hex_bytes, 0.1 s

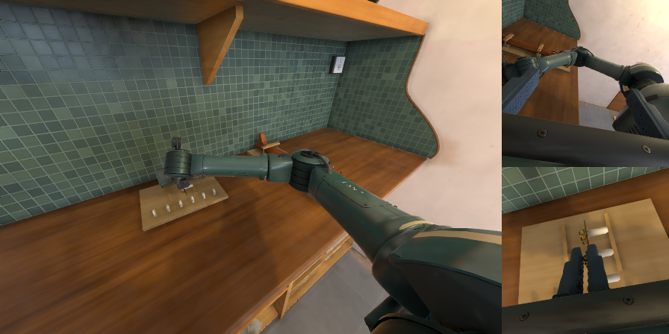R -247 337 467, -39 65 65, 85 -2 53, 7. L -287 50 124, 88 13 46, 47 -19 -86, 110. Base. Head -26 32. Camera 432, 0 53 85, 100 0 0

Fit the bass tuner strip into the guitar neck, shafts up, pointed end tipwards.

7B2909787800800800FFA800800800800800800000800800800800800
